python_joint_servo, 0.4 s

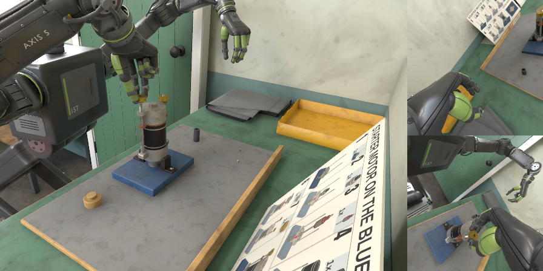R joints 122 56 -85 91 137 -91 -54, 407 -215 227, 18 4 -98, -17 99 1, 17, tips 16 30 124, 23 61 125, 6 64 126, -10 43 56, -22 42 51. L joints -41 138 62 77 129 -69 -10, 529 210 239, 0 0 -100, -76 65 0, 33, tips 15 -23 125, 24 -70 125, 6 -71 125, -10 -40 66, -22 -39 59. Torso joints 255. Base. Camera 678 -728 427, -21 87 -46, 96 26 5
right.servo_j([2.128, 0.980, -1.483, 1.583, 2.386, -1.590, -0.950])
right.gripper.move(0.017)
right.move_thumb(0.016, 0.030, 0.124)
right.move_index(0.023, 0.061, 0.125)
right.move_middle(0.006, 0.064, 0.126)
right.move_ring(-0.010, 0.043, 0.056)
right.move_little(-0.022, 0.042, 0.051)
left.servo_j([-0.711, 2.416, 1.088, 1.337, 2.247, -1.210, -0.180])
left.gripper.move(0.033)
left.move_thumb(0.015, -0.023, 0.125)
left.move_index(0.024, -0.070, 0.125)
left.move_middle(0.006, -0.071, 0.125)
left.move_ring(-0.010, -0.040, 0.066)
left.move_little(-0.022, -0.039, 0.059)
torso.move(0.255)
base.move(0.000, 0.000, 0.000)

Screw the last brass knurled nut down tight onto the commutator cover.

right.servo_j([2.093, 1.009, -1.484, 1.634, 2.368, -1.555, -0.958])
right.gripper.move(0.002)
right.move_thumb(0.015, 0.038, 0.122)
right.move_index(0.023, 0.059, 0.124)
right.move_middle(0.006, 0.058, 0.123)
right.move_little(-0.021, 0.041, 0.052)
left.gripper.move(0.032)
left.move_middle(0.006, -0.071, 0.126)
left.move_ring(-0.010, -0.041, 0.065)
left.move_little(-0.021, -0.039, 0.059)
